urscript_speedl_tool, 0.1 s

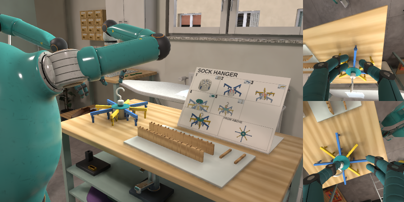R -180 238 1131, -1 100 1, -85 0 -52, 61, tips 0 -40 145, 12 38 146, -12 39 146. L -325 297 1125, 32 94 14, -57 7 82, 24, tips 0 22 146, 12 -20 147, -12 -20 146. Base. Camera 453, 0 28 96, 100 0 0

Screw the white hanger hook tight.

halt
